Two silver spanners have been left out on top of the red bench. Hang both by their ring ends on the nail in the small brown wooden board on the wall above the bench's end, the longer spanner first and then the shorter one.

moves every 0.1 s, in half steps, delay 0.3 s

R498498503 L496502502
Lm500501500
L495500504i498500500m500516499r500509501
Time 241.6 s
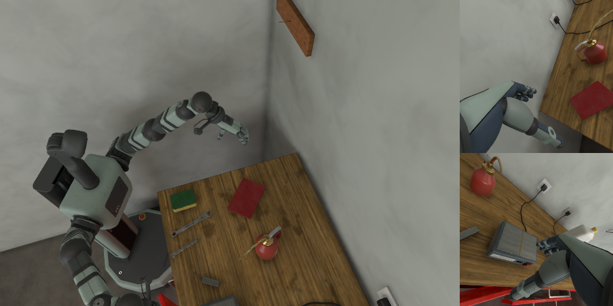C558 R441778278499600501597501477081t513490603i518589604m503590605r489590602e362748322 L484751423500600500403500523080t513510603i518411604m503411605r489410602e407757444

Li497500500m500537488r500536496
Li496500500m501547468r502554473
Li497500500m502536463r502545457
Lm501517472r502522461
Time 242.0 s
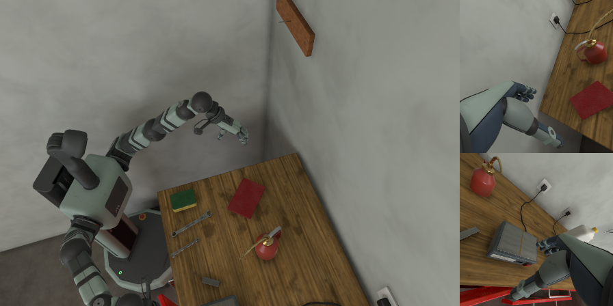C558 R441778278499600501597501477081t513490603i518589604m503590605r489590602e362748322 L484751423500600500403500523080t513510603i517411604m503420605r489415603e407757444

Li499500500
Lm500502494
Li500501500m500500496r500499496
L493506496498502499500t500497501i500504501e478480494
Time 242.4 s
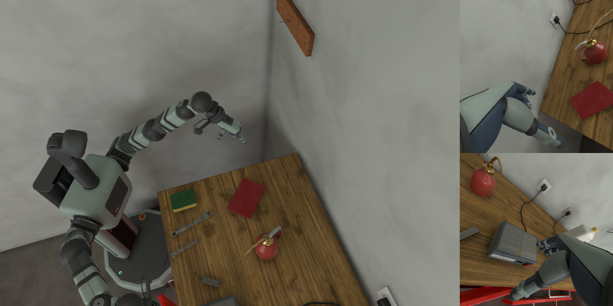C558 R441778278499600501597501477081t513490603i518589604m503590605r489590602e362748322 L484751423500600500403500523061t513510603i513411604m505463567r491467562e407757444

L489516491t500493501i500507501
L478530482500504500500t500491499i500509497
R495498501 L470548472500508500500t500489494i500510492
L465566462500514500500t500489489i500510488
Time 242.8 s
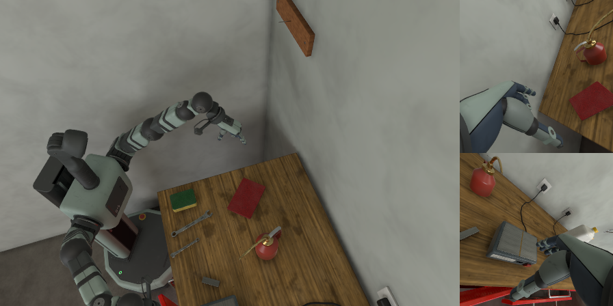C558 R441778278499600501597501477081t513490603i518589604m503590605r489590602e362748322 L484752423500600499403500524058t513509604i513414605m505463563r491466556e405755444

L459582452500518500500t500489488i500509489
L455590447500522500500t500490491i500509494e472480542
L454592444500526500500t501490495i501510497
L454590444500528500500t501490498i500505499
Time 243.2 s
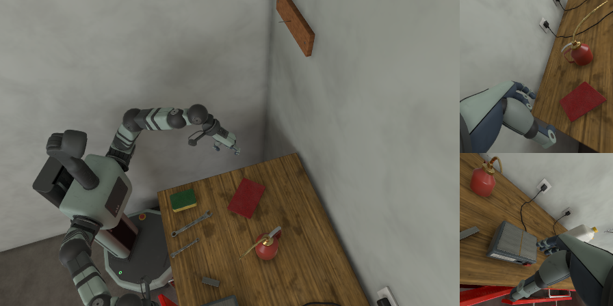C558 R440778278499600501597501477081t513490603i518589604m503590605r489590602e362748322 L478764416500600500405500531036t513495597i513428596m505463563r491466556e391744447

L454588444500532500500t501495500i501505500
L453588446500534500500t500498500i500503500
L453586446499534502500
L456584445499536502500
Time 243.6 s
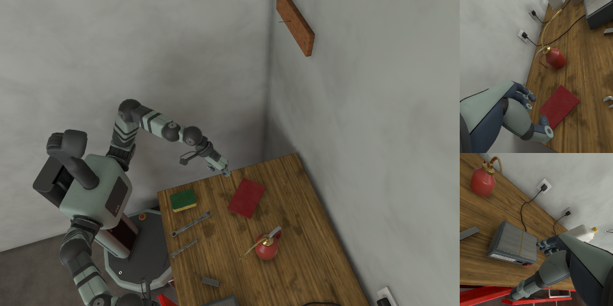C558 R441778278499600501597501477081t513490603i518589604m503590605r489590602e362748322 L468783403500600500413500549020t514483590i514438591m505463563r491466556e386741456

L458582446500538500500t500501500i500501500
L461574453500536500500t500497499i501505499m501500499r500500498
L466562460500530500500t500499500i500501500m501500500r500500499
L474548473498524499500t500498500i500502500
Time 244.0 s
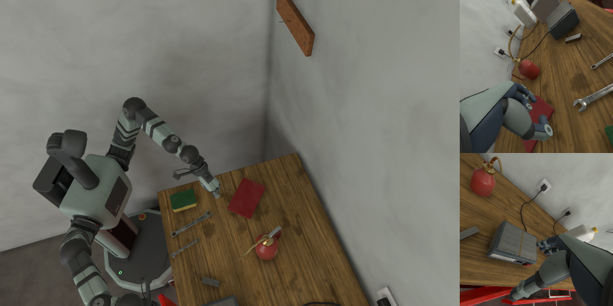C558 R441778278499600501597501477081t513490603i518589604m503590605r489590602e362748322 L459801391500600500429500570018t514482591i514440591m505463563r491466556e389742459

L481534486498516499500i499498501r500500501
L489516495499510502500
L495506501i500498500
L499500502500500500500
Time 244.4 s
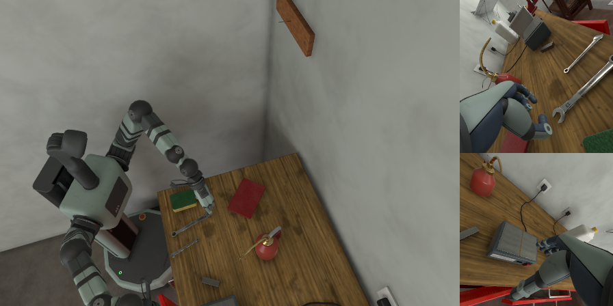C558 R441778278499600501597501477081t513490603i518589604m503590605r489590602e362748322 L453814383500600500445500583015t514481590i514443591m506463562r491466555e394745458

hold
hold
hold
L498498503
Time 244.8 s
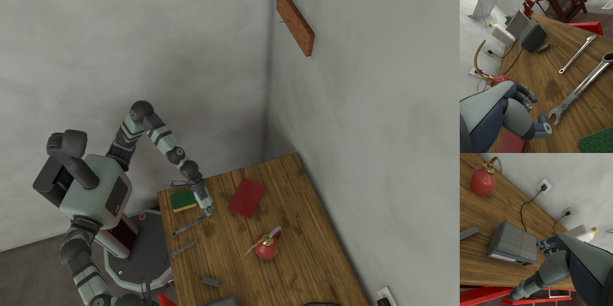C558 R441778278499600501597501477081t513490603i518589604m503590605r489590602e362748322 L452816383500600500447500585015t514480590i514441591m506463562r491466556e395746458

L499498506
hold
L498498503
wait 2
L489504495
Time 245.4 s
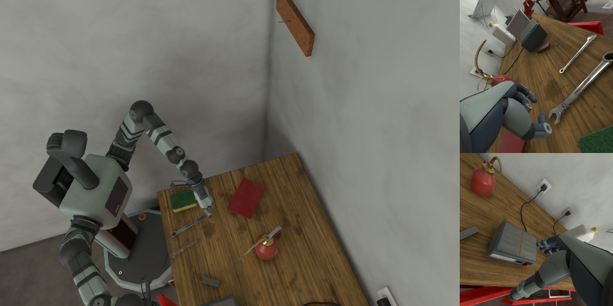C558 R441778278499600501597501477081t513490603i518589604m503590605r489590602e362748322 L452815383500600500447500585015t514480590i514441591m506463562r491466556e395746458

L479512488
L468522476
L459532468
L457542467500502500500
L463546473
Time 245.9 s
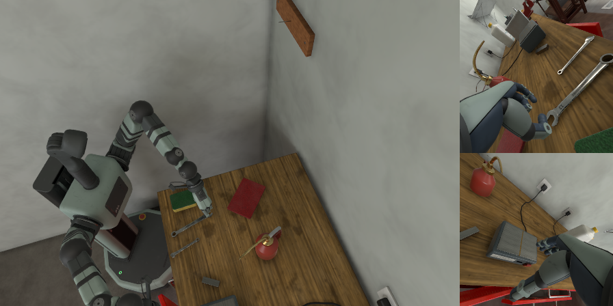C558 R441778278499600501597501477081t513490603i518589604m503590605r489590602e362748322 L450817382500600500447500585015t514480590i514441591m506463562r491466556e395746457

L475540483
L488530493
L496514500
hold
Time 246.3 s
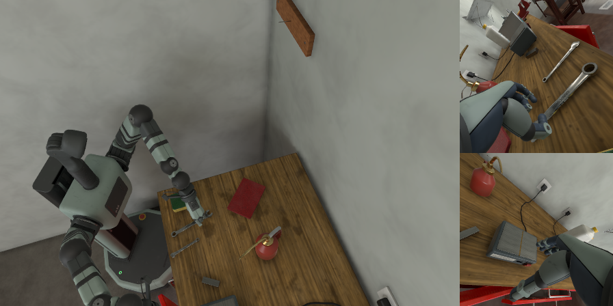C558 R441778278499600501597501477081t513490603i518589604m503590605r489590602e362748322 L442825375500600500448500585015t514480590i514441591m506463562r491466556e395746452

hold
hold
L502500501
L504504500500502500500
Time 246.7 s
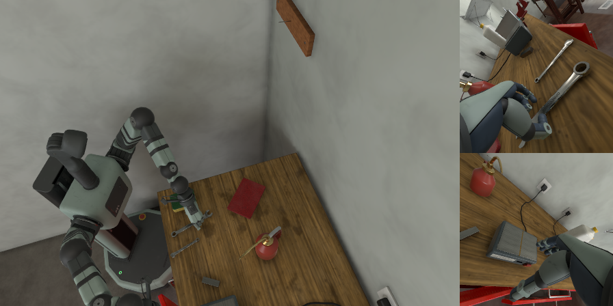C558 R441778278499600501597501477081t513490603i518589604m503590605r489590602e362748322 L440829374500600500448500585015t514480590i514441591m506463562r491466556e396747450

L502508501
L499508502
L499508502
L499508502
L498510503
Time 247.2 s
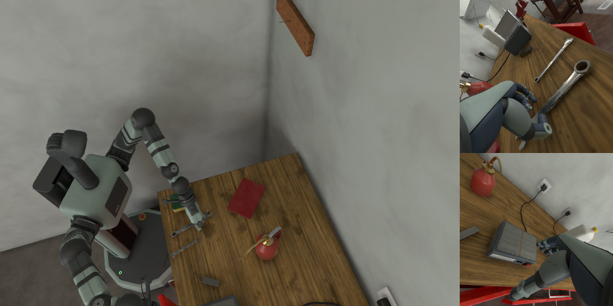C558 R441778278499600501597501477081t513490603i518589604m503590605r489590602e362748322 L441830373500600500448500586015t514480590i514441591m506463562r491466556e397747450

L498510503
L499510502
L498498503
hold
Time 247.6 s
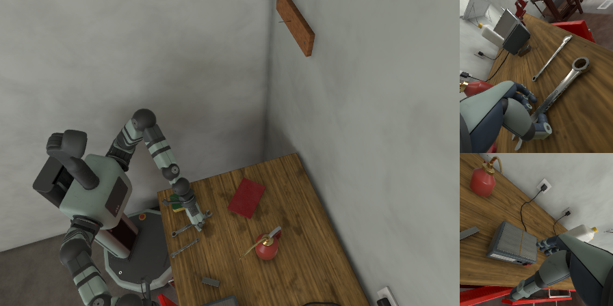C558 R441778278499600501597501477081t513490603i518589604m503590605r489590602e362748322 L441832373500600500448500586015t514480590i514441591m506463562r491466556e398748449

Lt500501500
hold
hold
Li499500501
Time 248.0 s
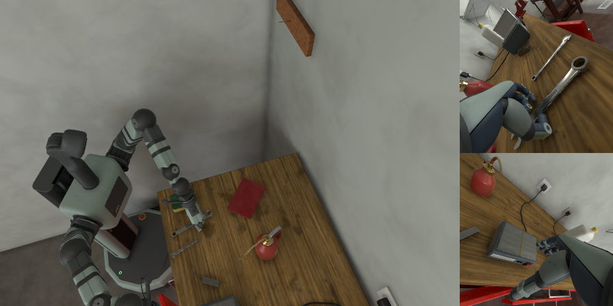C558 R441778278499600501597501477081t513490603i518589604m503590605r489590602e362748322 L441832373500600500448500586015t514480590i514441591m506463562r491466556e398748449

Lt501497500i500503500
Lt501495500i501505500
hold
Li500505500
Lt500498500i500504500
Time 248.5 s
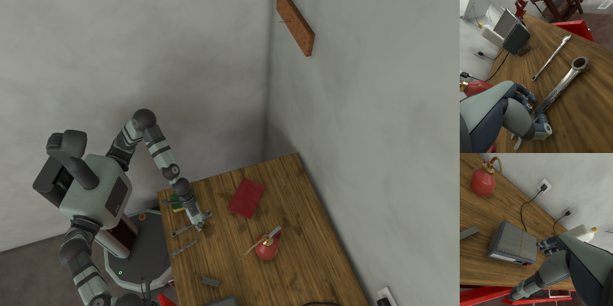C558 R441778278499600501597501477081t513490603i518589604m503590605r489590602e362748322 L441832373500600500448500586014t514480590i514442591m506463562r491466556e398748449

Lt500498500i500504500
Lt500498500i501504500
Lt500497500i500504500
Lt500501500i500501500
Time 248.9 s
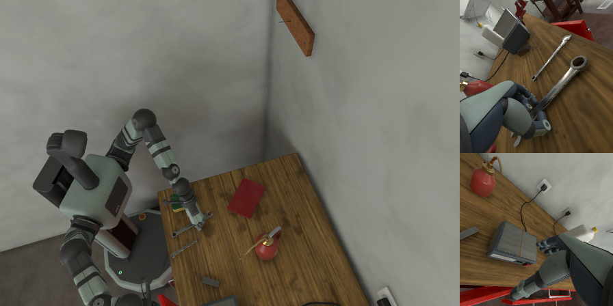C558 R441778278499600501597501477081t513490603i518589604m503590605r489590602e362748322 L441832373500600500448500586007t515476590i515448591m506463562r491466556e398748449

Lt500498499i500502499m500500498r500500498
L499502502t501496498i501503498m500500497
Lr500500497
Lt501495498i501504498m500500497
Lt500496499r500500498
Lm500500497r500500498
Lr500500498
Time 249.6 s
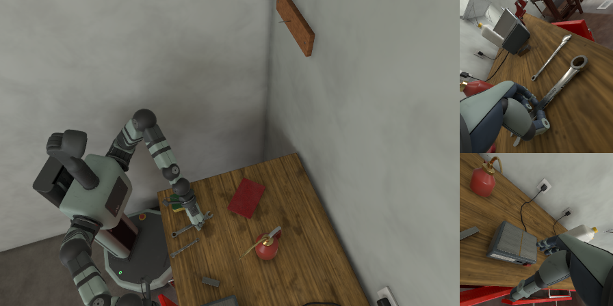C558 R441778278499600501597501477081t513490603i518589604m503590605r489590602e362748322 L441832373500600500448500586004t515474590i516450591m506463560r491466553e398748449

L498502503
Lm500500497r500500498
L498500503
hold
Lm500499498r500499498
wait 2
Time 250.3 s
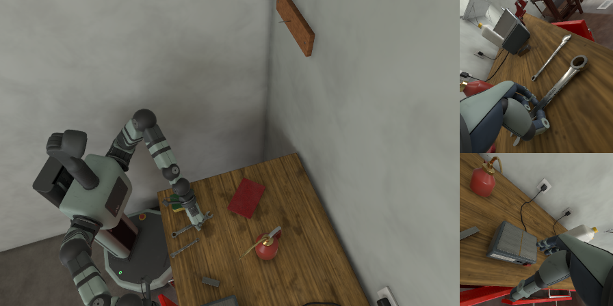C558 R441778278499600501597501477081t513490603i518589604m503590605r489590602e362748322 L441832373500600500448500586004t515474590i516450591m506463555r491466550e398748449

Lt501495498i501505498r500499499
hold
Li501506498r500499499
hold
hold
hold
Lr500501500
hold
hold
Lr500501501
hold
Lr500501501
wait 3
L498494503
L498490503
L499484502
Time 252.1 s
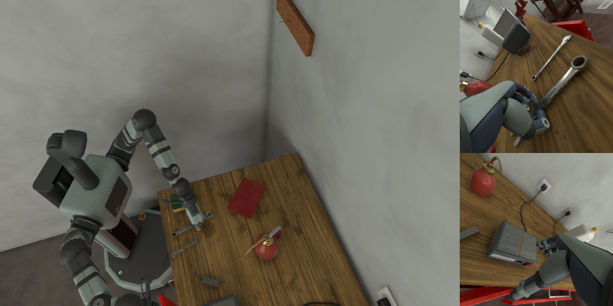C558 R441778278499600501597501477081t513490603i518589604m503590605r489590602e362748322 L441832373500600500448500586004t515473590i516451591m506462553r491466548e398748449

L497480501
L497478501
L499478502
hold
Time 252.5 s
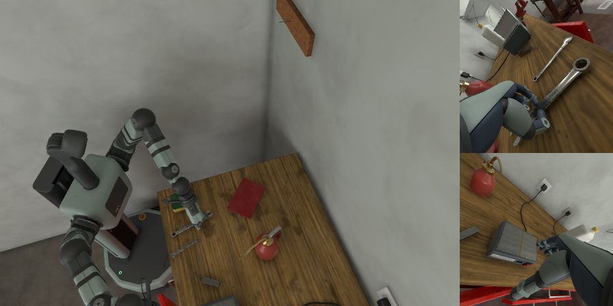C558 R441778278499600501597501477081t513490603i518589604m503590605r489590602e362748322 L441830373500600500448500586004t515474590i516451591m506462553r491466548e397748450

L498494503
hold
hold
L503486507
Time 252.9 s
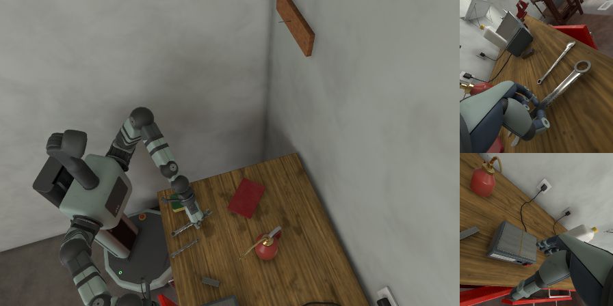C558 R441778278499600501597501477081t513490603i518589604m503590605r489590602e362748322 L441827373500600500448500586004t515474590i516451591m506462553r491466548e396747450

L512474514498498499500
L526460530498488492500
L539452547497478486500
L550446561495468481500
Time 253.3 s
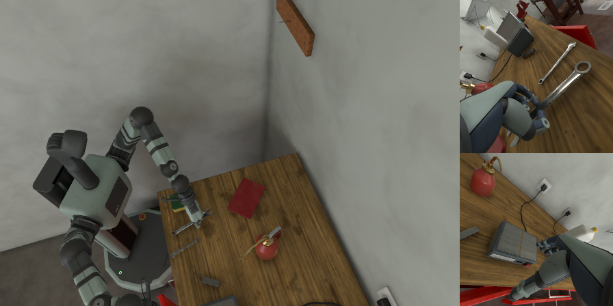C558 R441778278499600501597501477081t513490603i518589604m503590605r489590602e362748322 L442825374500600500448500586004t515474590i516452591m506462553r491466548e395746451

L558446570496462476500
L561448577492458474500
L560450579489458475500
L559452580488458474500
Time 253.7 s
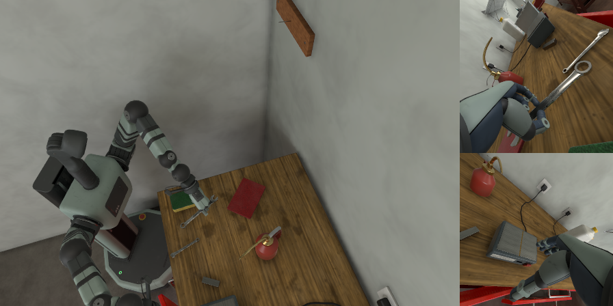C558 R441778278499600501597501477081t513490603i518589604m503590605r489590602e362748322 L452815384511599498434509575004t515474590i516452591m506462553r491466548e390743456

L558452582485458475500
L555454583483458474500
L552458581482458472500
L549460581477458472500
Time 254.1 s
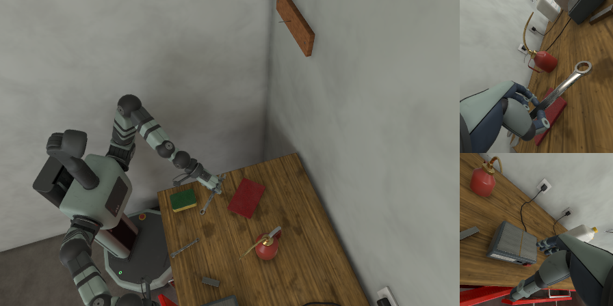C558 R441778278499600501597501477081t513490603i518589604m503590605r489590602e362748322 L466805400531595497418528550004t515474590i516452591m506462553r491466548e384740461

L546460582474460473500
L545460584473460472500e511506516
L542462584472460473500
L540466585467462473500
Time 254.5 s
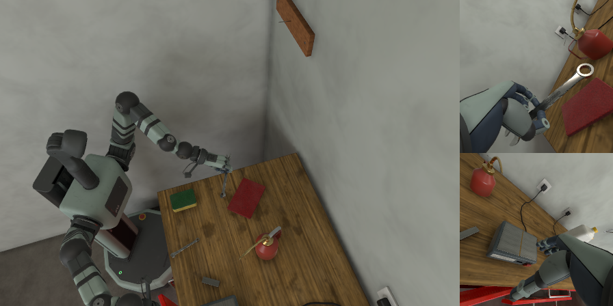C558 R441778278499600501597501477081t513490603i518589604m503590605r489590602e362748322 L478796417550586495415550517004t515474591i516453590m506462553r491466548e382740465

L536466583466464472500
L533468581464464471500
L531470580463466473500
L530470581458468472500
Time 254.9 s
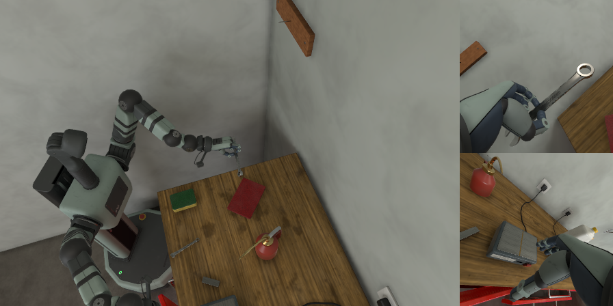C558 R441778278499600501597501477081t513490603i518589604m503590605r489590602e362748322 L488787435568573494427566481004t515474591i516453590m506462553r491466548e384741468

L527472582457472471500
L523474582457474471500
L521476581454476472500
L519476580451478473500
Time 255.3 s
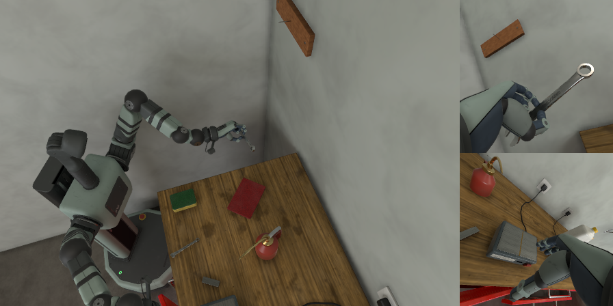C558 R441778278499600501597501477081t513490603i518589604m503590605r489590602e362748322 L496781452582556493449567446004t515474591i516453590m506462553r491466548e388744470

L519478580451480473500
L518480579449484472500
L518480579449486472500
L516480578448490473500
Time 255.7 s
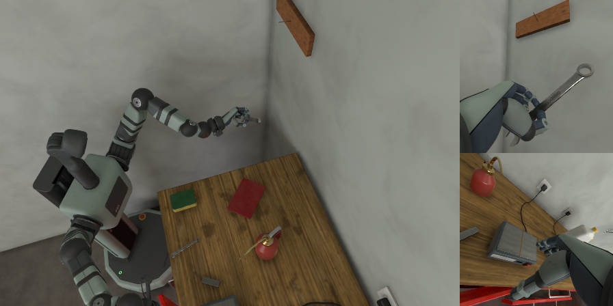C558 R441778278499600501597501477081t513490603i518589604m503590605r489590602e362748322 L502775469593535492473551418004t515474591i516453590m506462553r491466548e393748476

L514482577450492474500
L513482571456496476500
L515478560465498481500
L512476542481500489500
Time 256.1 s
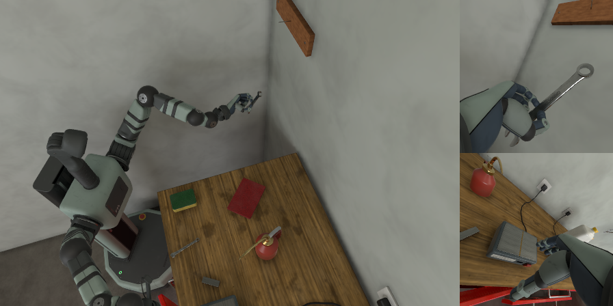C558 R441778278499600501597501477081t513490603i518589604m503590605r489590602e362748322 L506770486599513491489520403004t515474591i516453590m506462553r491466548e395753485

L509476524493500496500
L503484511
L497492501
hold
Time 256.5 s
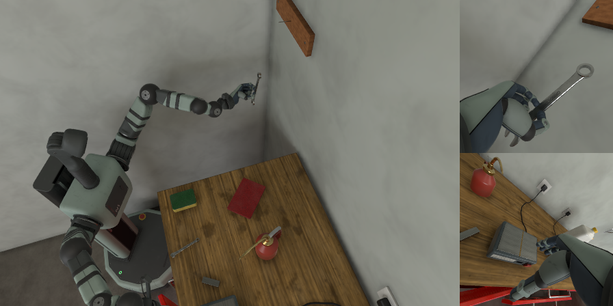C558 R441777279499600500597501477081t513490603i518589604m503590605r489590602e362748322 L510766497600500491491500400004t515474591i516453590m506462553r491466548e395758491

hold
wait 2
L497498498
L496498495
hold
